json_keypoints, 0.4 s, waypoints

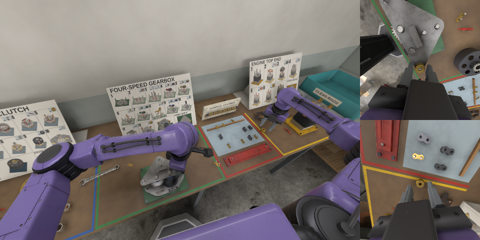R 460 -607 44, -1 0 -100, 87 50 -1, 39. L 320 -71 125, 0 -1 -100, 87 -49 0, 34. Base. Camera 126 -19 633, 64 -16 -75, -24 -97 0
{"right": {"points": [461.3, -607.3, 163.6, 434.8, -622.1, 43.8, 486.2, -592.4, 43.4]}, "left": {"points": [320.4, -69.9, 245.1, 343.5, -83.6, 125.1, 296.4, -57.5, 125.1]}, "base": [0.0, 0.0, 0.000]}

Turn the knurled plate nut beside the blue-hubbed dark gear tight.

{"right": {"points": [461.3, -607.4, 163.6, 434.7, -622.1, 43.7, 486.2, -592.5, 43.4]}, "left": {"points": [319.8, -70.3, 245.3, 343.1, -57.3, 125.3, 296.9, -83.8, 125.3]}}
